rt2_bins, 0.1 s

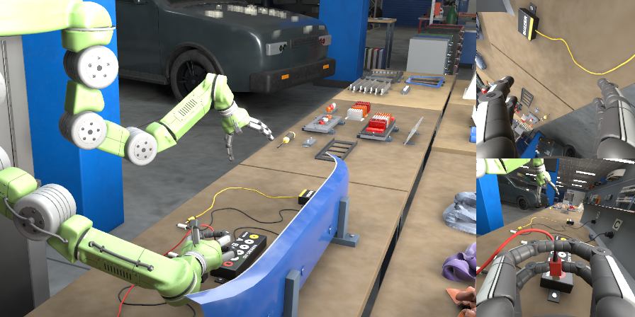R 494 112 104, -11 99 -10, 97 13 19, 0, tips 19 -6 129, 18 3 129, -18 14 129, -18 -15 130. L 351 664 178, 28 50 -82, -80 -35 -49, 126, tips 18 74 147, 18 -74 147, -18 -74 147, -18 74 147. Base. Camera 1010 -989 705, -37 88 -31, 92 40 2

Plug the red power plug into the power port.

0 131 133 127 131 138 123 255 128 128 128 128 128 128 128 128 128 128 128 128 128 128 128 128 128 128 0 128 128 128 128 128 128 128 128 128 128 128 128 128 128 128
